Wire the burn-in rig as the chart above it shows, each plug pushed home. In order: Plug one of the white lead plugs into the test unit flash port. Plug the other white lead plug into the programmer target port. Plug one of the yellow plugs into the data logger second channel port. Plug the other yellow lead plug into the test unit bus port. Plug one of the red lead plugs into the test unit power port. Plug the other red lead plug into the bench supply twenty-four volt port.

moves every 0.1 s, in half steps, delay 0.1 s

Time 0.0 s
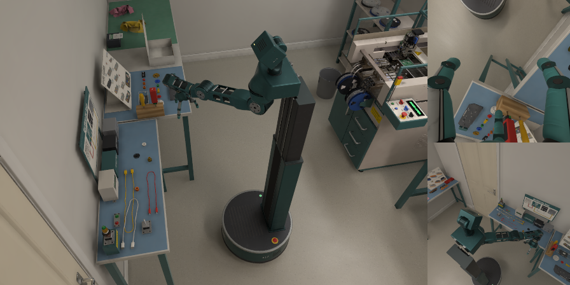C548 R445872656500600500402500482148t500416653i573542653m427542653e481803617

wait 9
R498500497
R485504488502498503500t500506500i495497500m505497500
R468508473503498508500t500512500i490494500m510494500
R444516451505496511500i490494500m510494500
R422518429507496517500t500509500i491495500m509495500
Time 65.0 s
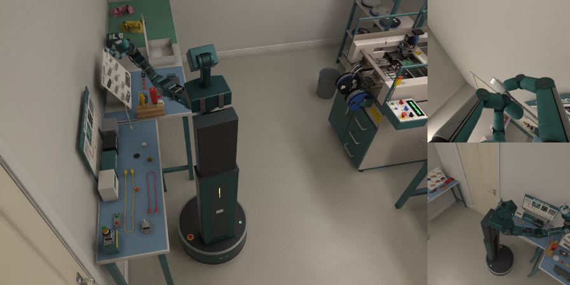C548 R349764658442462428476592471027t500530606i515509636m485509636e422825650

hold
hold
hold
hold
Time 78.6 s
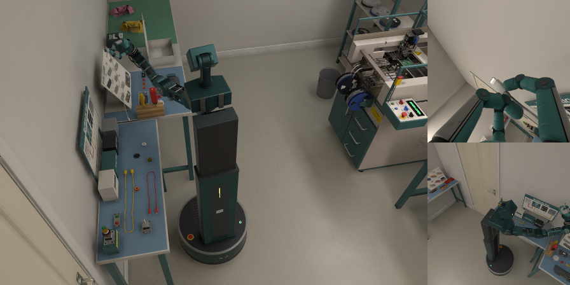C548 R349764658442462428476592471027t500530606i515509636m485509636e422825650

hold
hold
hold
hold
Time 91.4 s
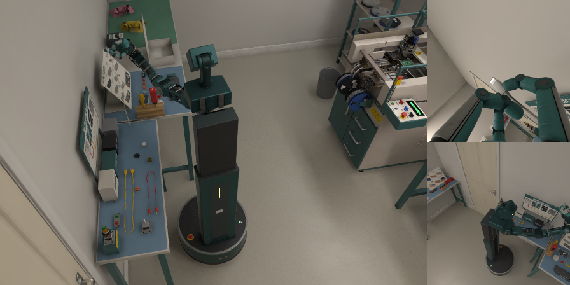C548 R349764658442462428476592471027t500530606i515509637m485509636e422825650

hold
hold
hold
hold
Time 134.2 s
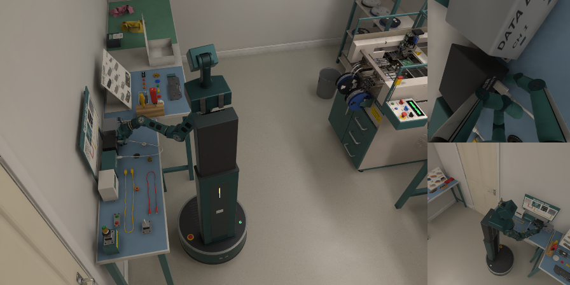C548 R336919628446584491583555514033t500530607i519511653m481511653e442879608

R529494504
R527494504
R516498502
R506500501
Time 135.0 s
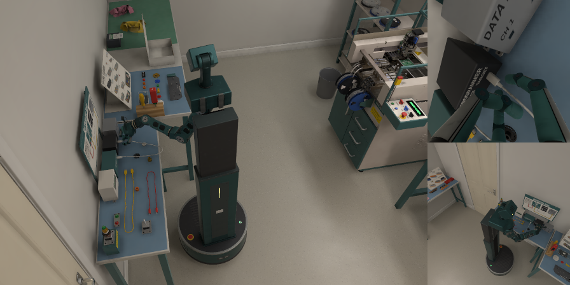C548 R341918629446584491583555514029t500530607i517510652m483510652e446881608

Ri478487486m522487486
Ri479488484m521488484
Ri480488484m520488484
Ri480488484m520488484
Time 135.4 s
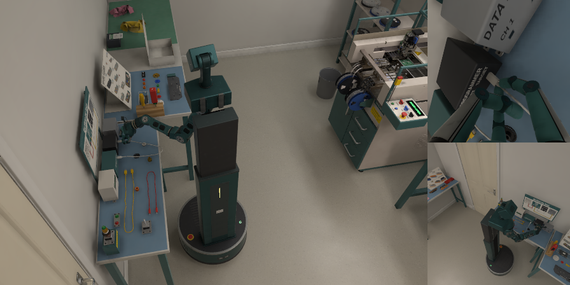C548 R341918629446584491583554514016t500530607i508505648m492505648e446881608

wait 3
R497498499
R496500501
R494500499
hold
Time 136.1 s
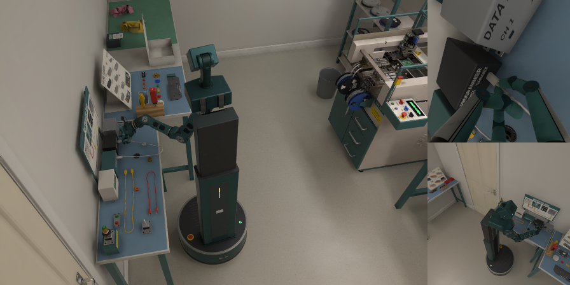C548 R341918629446584491583554514016t500530607i508505648m491505648e446881608

hold
R488500501
R483500499
R479496497
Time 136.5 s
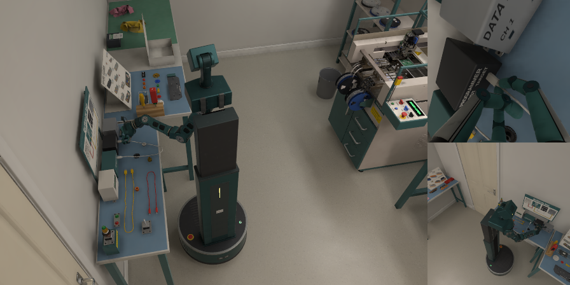C548 R341918629447584490583554514016t500530607i508505648m491505648e445881608

R476496497
R474496498
hold
hold
hold
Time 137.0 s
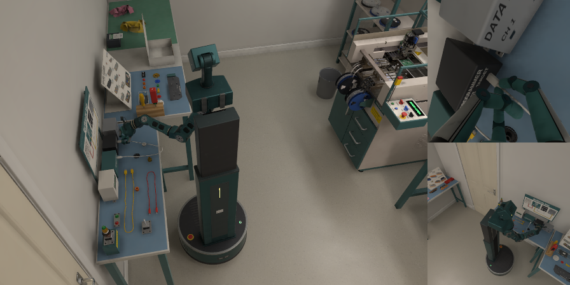C548 R340918629448585490583553514017t500530607i508505648m491505648e444880608

hold
R488498501
R496500501
R498502501
hold
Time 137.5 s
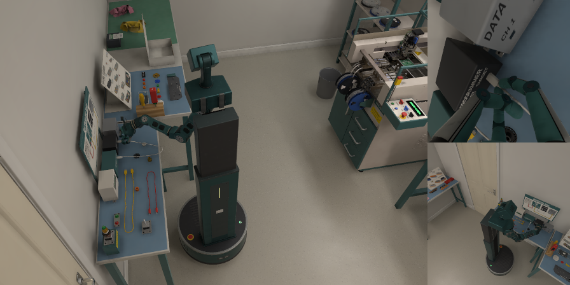C548 R341918629447584490583554515016t500530607i508505648m491505648e445881608

hold
Rt500500499i511506499m490506498
hold
Ri511506498m489506498
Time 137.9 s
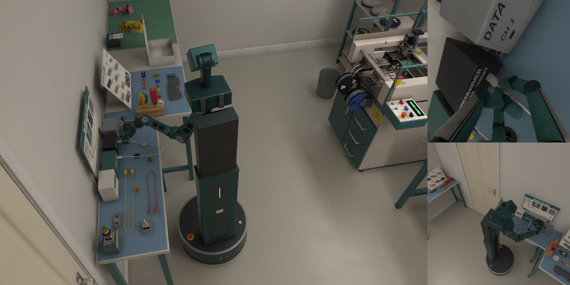C548 R340918629446584491583555515023t500530606i513507646m487508645e445881608

Rt500500501i513507502m488507501
Ri505503504m496503504
Ri500500505m501499505
Ri497498504m505497504
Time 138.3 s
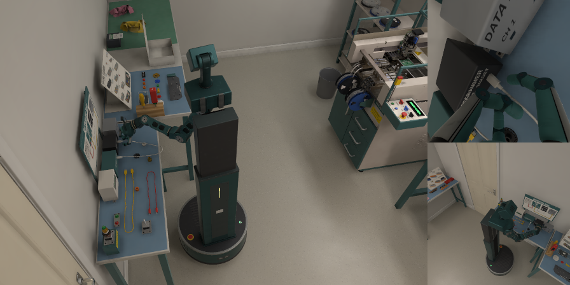C548 R340918629446584491583555514037t500530607i522513650m478513649e445881608

Rm503498504
Ri498499501
hold
hold
R508480502501502497500
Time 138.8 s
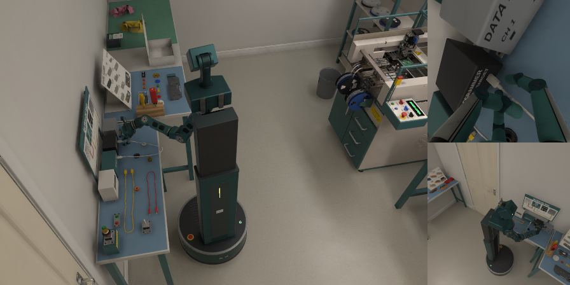C548 R340918629446584491583555514033t500530607i519511652m481511653e445881608

R517460501504506492500
R521450498519512492500
R519454492536514493500
R516462487552516495500
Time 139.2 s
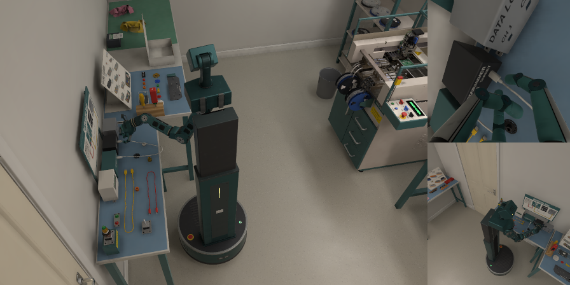C548 R344911629449586501585550514032t500530607i519511652m481511653e448883604

R509470484561514498500
R504476485565512500500
R506478487565512500500
R506478487567510499500
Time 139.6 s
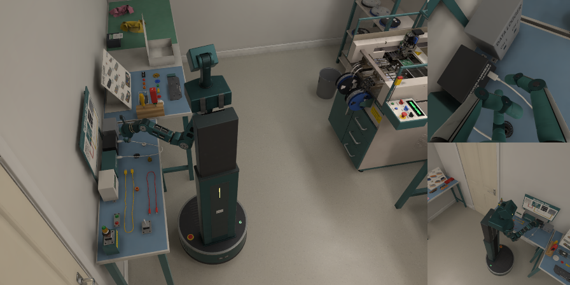C548 R345904627452577542588540525032t500530607i519511652m481511653e451885595

R507480488567506499500
R505480489568502498500
R505482489568498498500
R505482489569494495500
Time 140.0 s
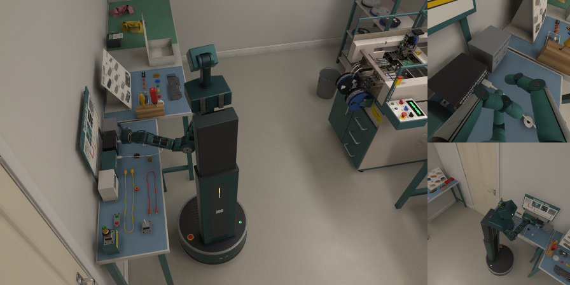C548 R347899625455549574589524538032t500530607i519511652m481511653e454886590

R506482491568492493500
R506480491568490491500
R509482492567488489500
R507482493567488485500
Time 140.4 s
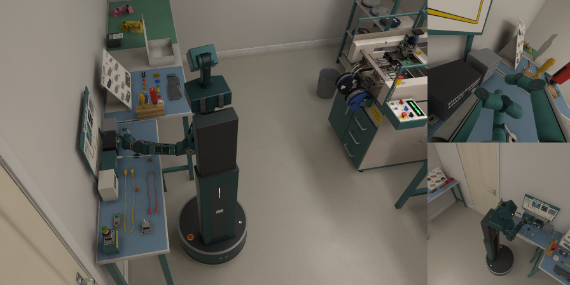C548 R348895623451512586587498550032t500530607i519511652m481511653e458887589

R507482493565488483500
R507480496565488483500
R507480496564488481500
R508480494564490481500
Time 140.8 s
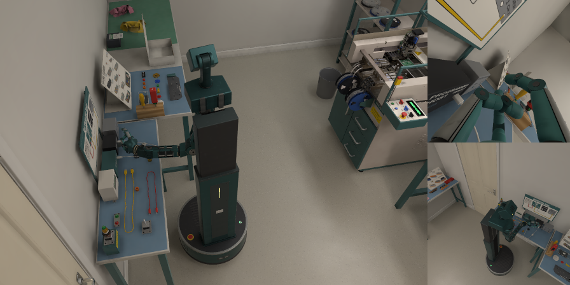C548 R349890622442478579580464549032t500530607i519511652m481511653e462888590

R508480494564492481500
R507480493564492481500
R507478496564492481500
R507478496564494484500
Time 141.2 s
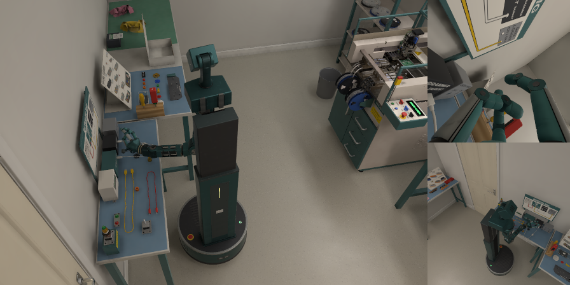C548 R350885620433454558570435529032t500530607i519511652m481511653e467889591

R507476496567496485500
R506476494567496485500
R506476494565498486500
R506480494566498487500
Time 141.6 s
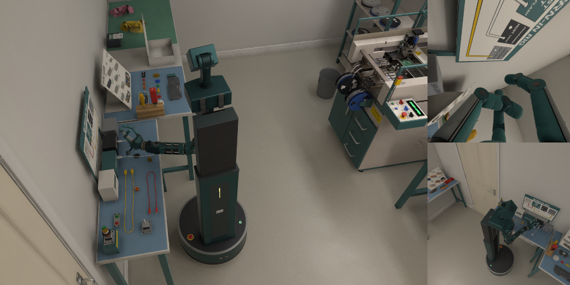C548 R351880618425441530561421497032t500530607i519511652m481511653e470890592

R506482494567498489500
R506488494564500488500
R504494495563500490500
R503502493563500487500
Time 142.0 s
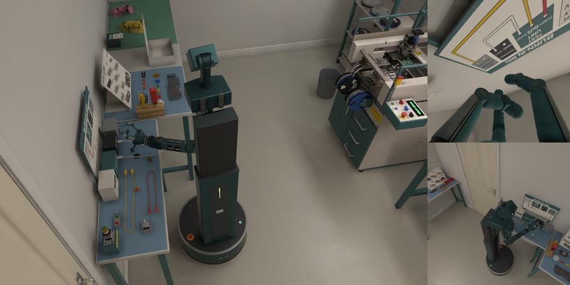C548 R352877616420439501555427461032t500530607i519511652m481511653e471890593

R502508492565500486500
R502512492566500487500
R499516491566498487500
R499520491567498489500
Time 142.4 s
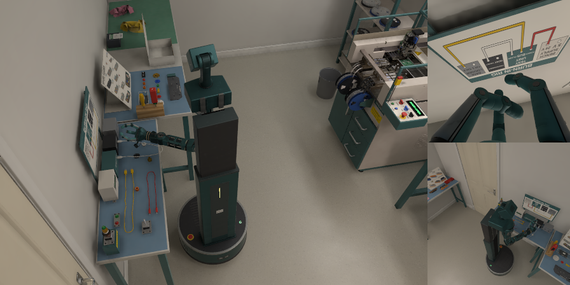C548 R352879613415453475549448431032t500530607i519511652m481511653e472890594

R499518491567498492500
R501518490568498493500
R499518488568498493500
R498518489568496493500
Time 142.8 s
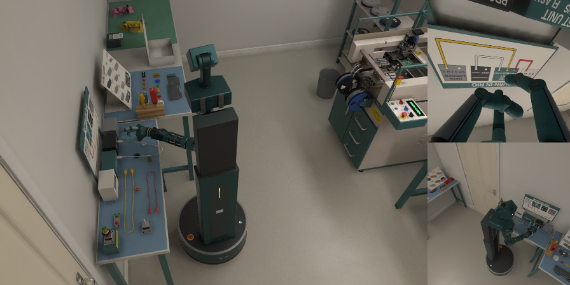C548 R352884611414476456549483414032t500530607i519511652m481511653e471890595

R498518489569496495500
R499518488569496495500
R499518488568494498500
R499518488568492498500
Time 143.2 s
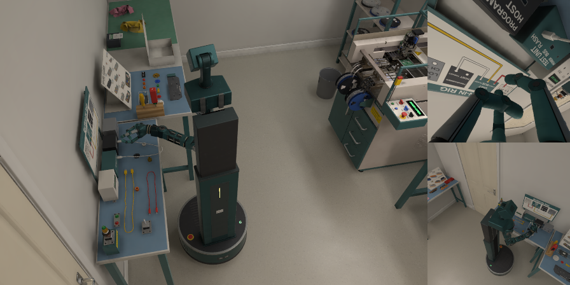C548 R352888608415503448551524417032t500530607i519511652m481511653e470889596

R499518488568492498500
R498518487567492496500
R498518487566492495500
R498516487566490495500
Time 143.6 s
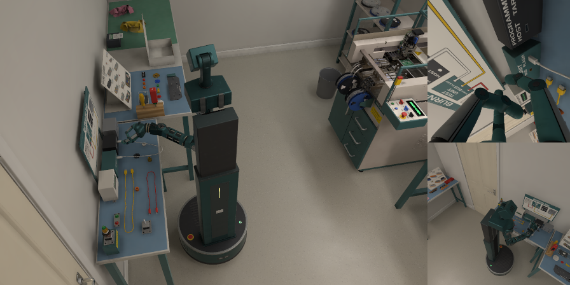C548 R352893606418530451556558441032t500530607i519511652m481511653e469889596

R497518485567488492500
R497518485565488490500
R497518485564490488500
R499518484562492485500
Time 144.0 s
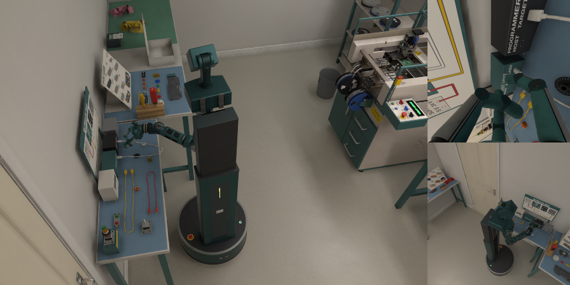C548 R351897603424555466563574479032t500530607i519511652m481511653e467889596

R499518484560494482500
R498516487551496483500
R499512491541496485500
R499508496523498492500
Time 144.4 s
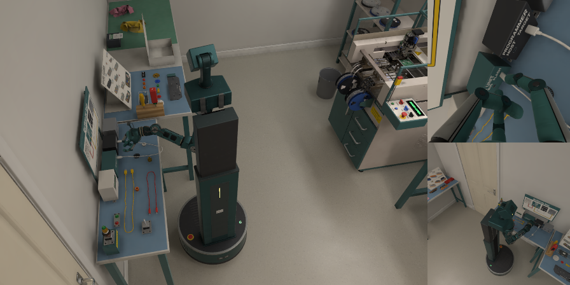C548 R351902600432573488572569511032t500530607i519511652m481511653e465889594

hold
hold
hold
B497500500
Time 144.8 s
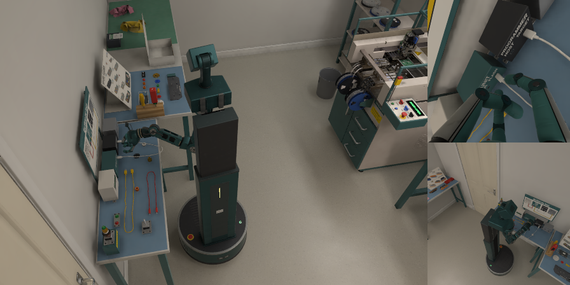C548 R351902600434575493573566516032t500530607i519511652m481511653e464889594

B487500500
B471500500
R503498493502500499500 B456500500
B448500500
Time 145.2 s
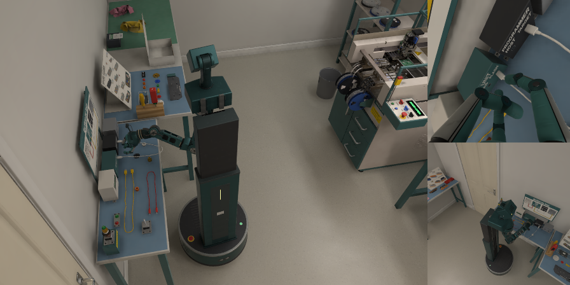C548 R353903595434575493574566515032t500530607i519511652m481511653e468889584

B448500500
B456500500
B470500500
B486500500
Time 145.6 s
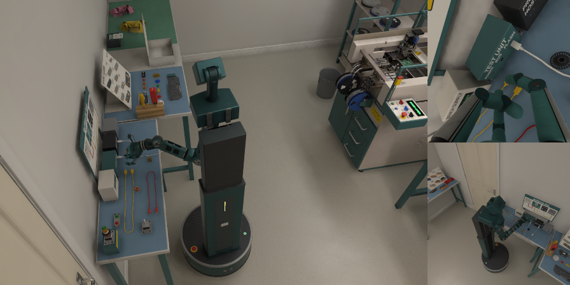C548 R360902573434575494574566516032t500530607i519511652m481511653e473889567

hold
hold
hold
hold
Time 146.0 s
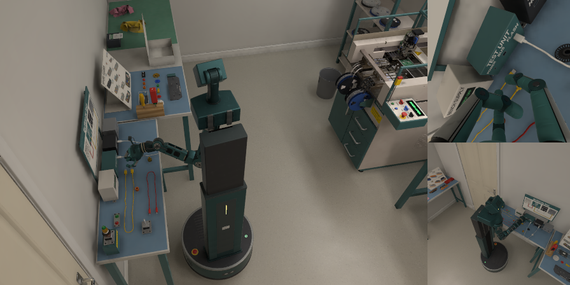C548 R360902573435575493574566516032t500530607i519511652m481511653e473889566

hold
R492522496498500489500
R484546494497498481500
R481556493496498479500
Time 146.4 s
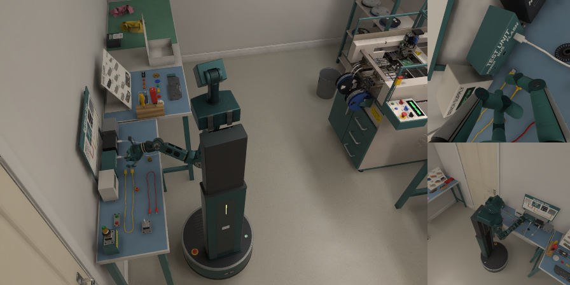C548 R360905572438578493577562515032t500530607i519511652m481511653e470888567

R487556494496500483500
R495548496499500491500
R501540497
R502524499
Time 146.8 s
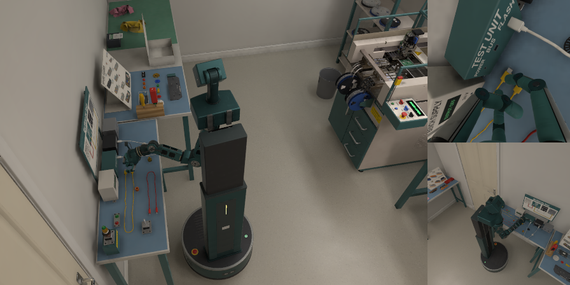C548 R357916571446584491582555515032t500530607i519511652m481511653e468887567

hold
hold
hold
hold
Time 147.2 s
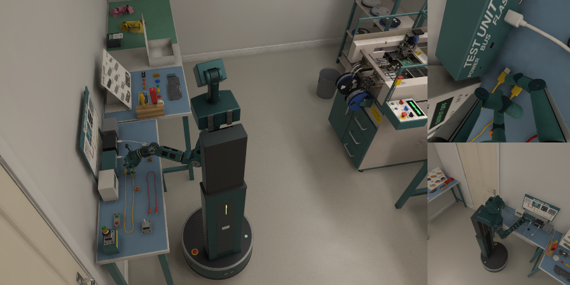C548 R357918571446584491582555515032t500530607i519511652m481511653e468887567

hold
R501506504499492498500
R499514506499484498500
R499522506499484498500
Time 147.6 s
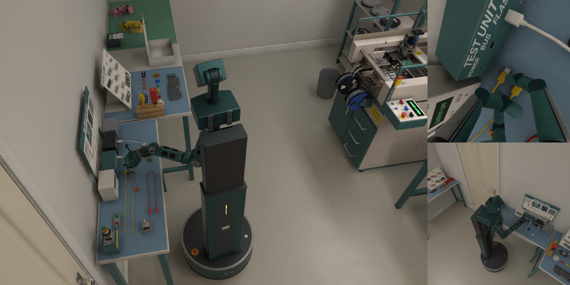C548 R358919571447584489582554518032t500530607i519511652m481511653e467887568

R502526503
R512520504500496500500
R525510505
R532502508
